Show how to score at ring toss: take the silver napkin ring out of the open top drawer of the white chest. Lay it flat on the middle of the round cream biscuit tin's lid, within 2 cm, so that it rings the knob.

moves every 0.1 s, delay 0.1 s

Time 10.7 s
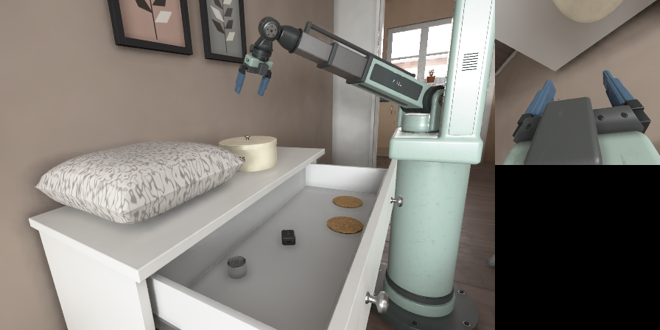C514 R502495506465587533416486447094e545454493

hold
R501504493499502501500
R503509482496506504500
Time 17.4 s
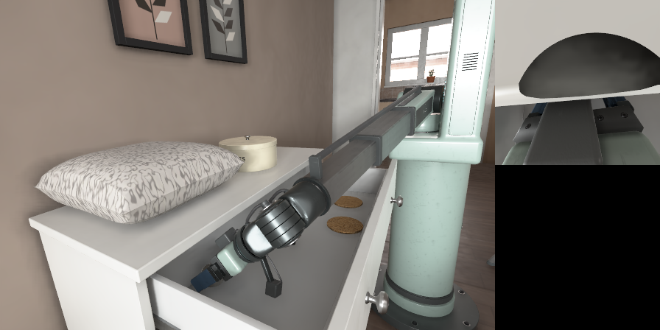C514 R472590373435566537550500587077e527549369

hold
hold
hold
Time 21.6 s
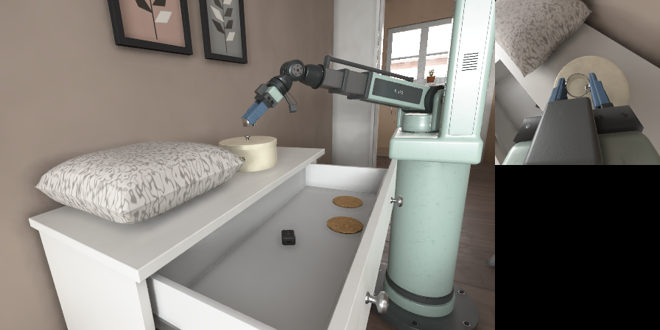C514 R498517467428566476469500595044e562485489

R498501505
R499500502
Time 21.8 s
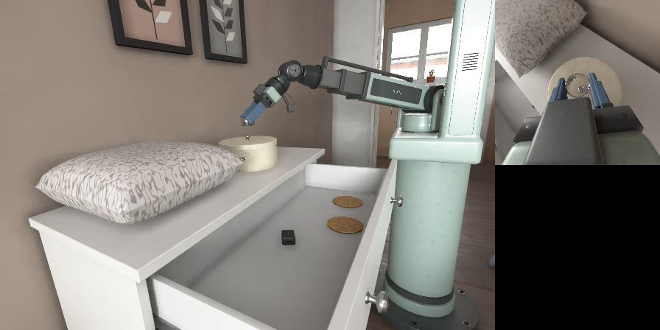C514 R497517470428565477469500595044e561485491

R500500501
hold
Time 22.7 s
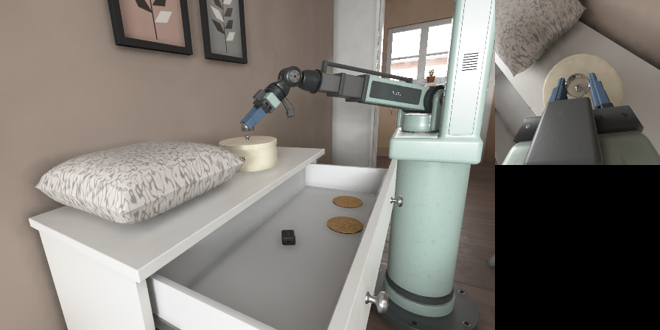C514 R497523471428565477469500595044e561490492

R500512500
R500510500
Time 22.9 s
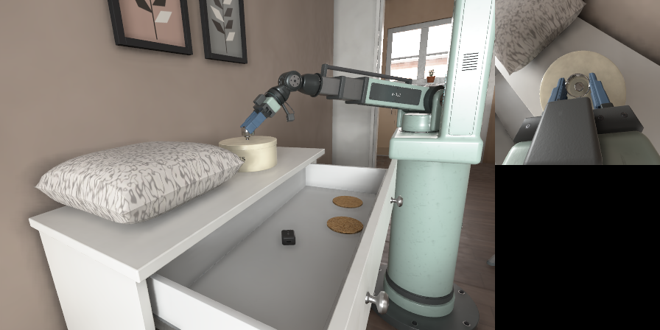C514 R497525470428565477469500595044e562493492

R500507500
R500504500
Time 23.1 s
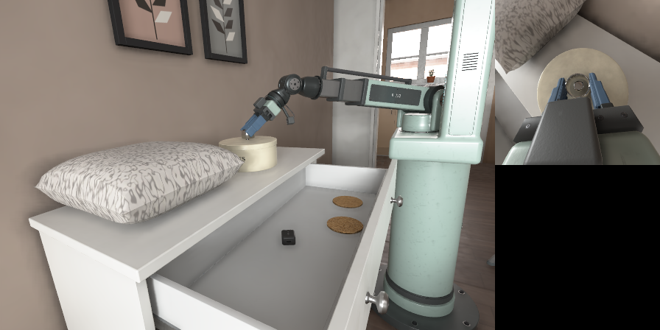C514 R497528471428565477469500595044e562494492

R500502500
hold
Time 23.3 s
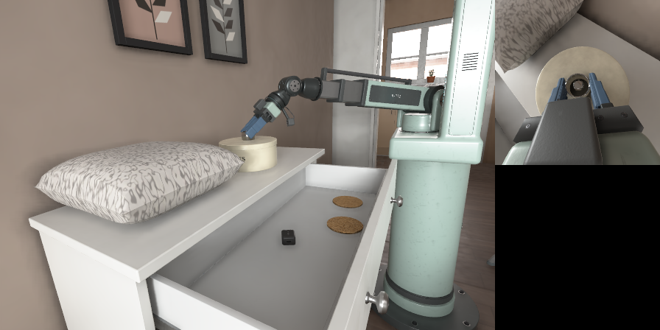C514 R497530470428565477469500595044e562495492

hold
R500500500
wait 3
R500500500500500500516
hold
hold
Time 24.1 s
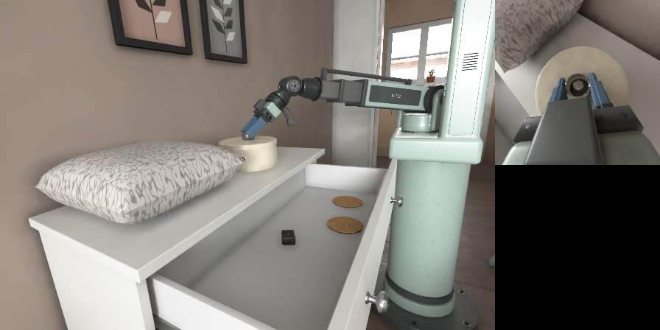C514 R497530471428565477469500595044e562495492

hold
hold
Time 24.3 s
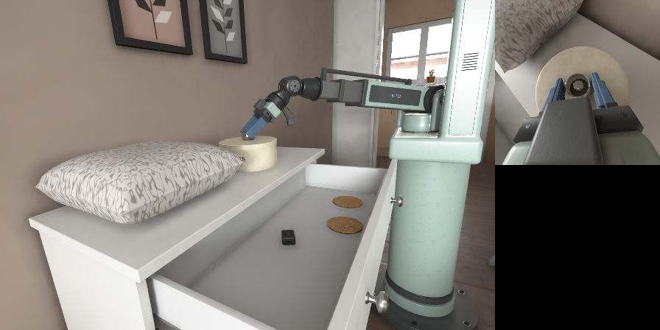C514 R497530471428565477469500595057e562495492

hold
R501497500500500500524
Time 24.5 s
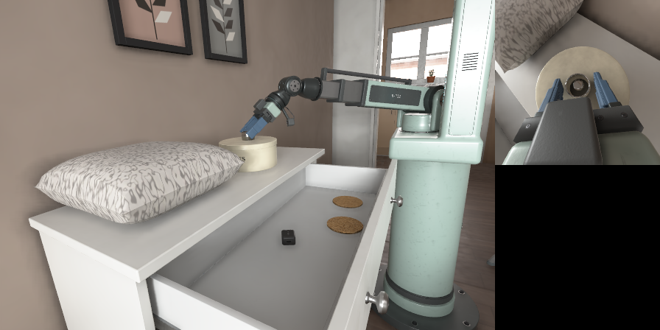C514 R497530471428565477469500595060e562495492

R503489501
R507479502
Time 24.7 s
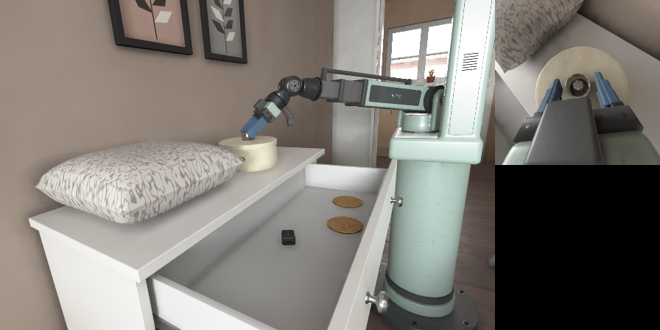C514 R497529471428565477469500595069e562495492

R513467504
R517460505
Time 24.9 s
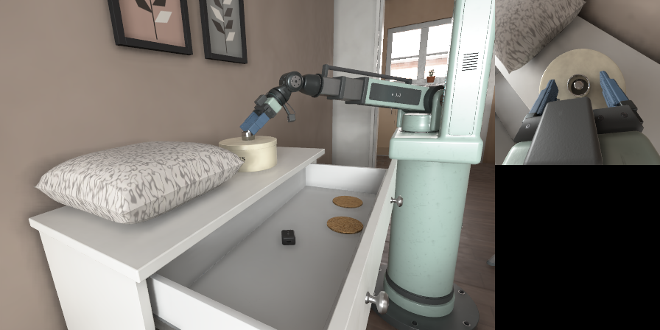C514 R498524471428565477469500595084e563491492

R520457506
R519461506
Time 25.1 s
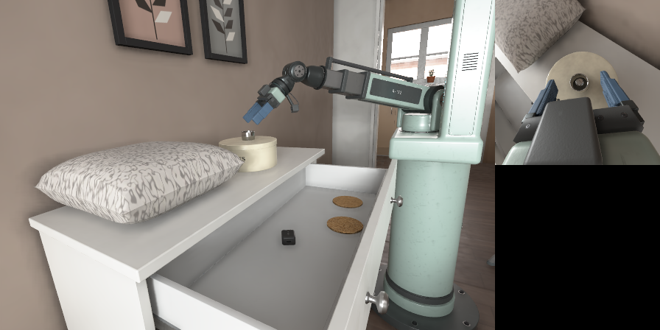C514 R501518472428566477469500595084e566484493

R515471504
R510480503
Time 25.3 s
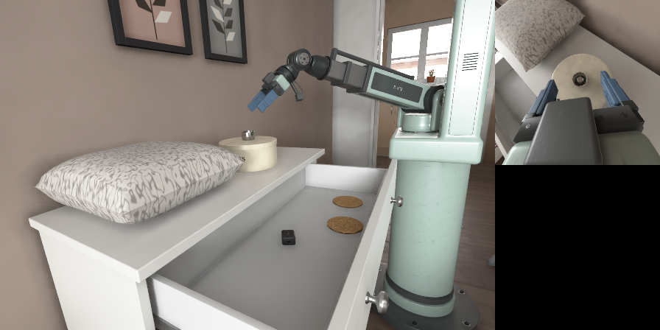C514 R506507474428566477469500595084e570476494

R505491501
hold
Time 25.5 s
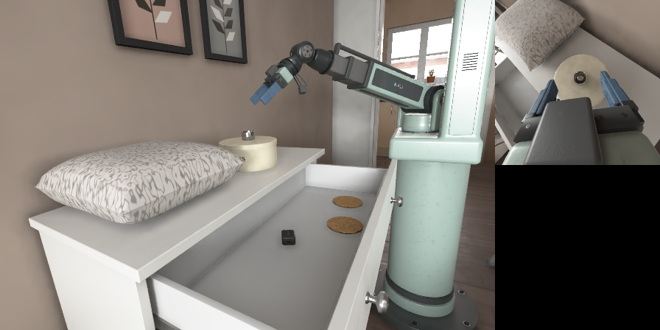C514 R509502474428566477469500595084e572472495

hold
hold
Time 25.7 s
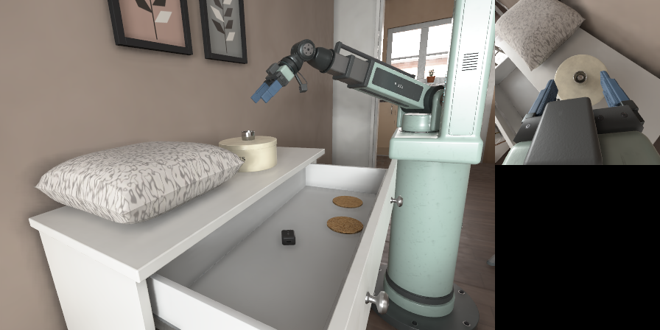C514 R509501474428566477469500595084e573472495

hold
hold
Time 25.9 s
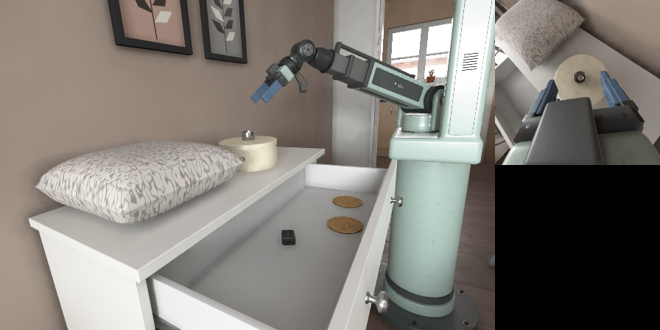C514 R509502474428566477469500595084e573472495

hold
hold
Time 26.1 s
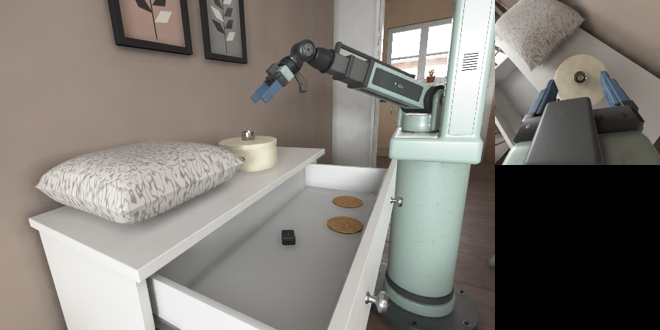C514 R509502474428566477469500595084e573472495

hold
hold
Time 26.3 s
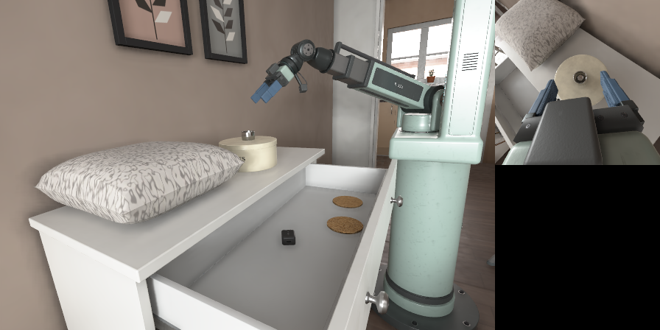C514 R509502474428565477469500595084e573472495

done
